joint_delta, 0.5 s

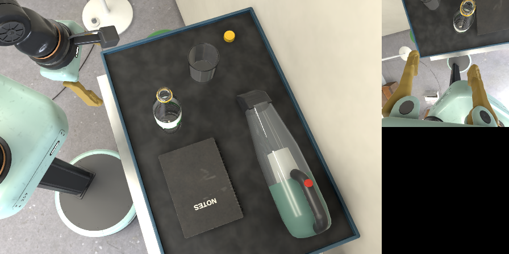R joints -63 -4 119 0 48 45, 184 243 1222, 13 25 -96, 32 -93 -19, 100. Torso joints 919. Camera 449 81 1750, -11 25 -96, 90 43 1

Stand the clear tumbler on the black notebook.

R461593605506160375500
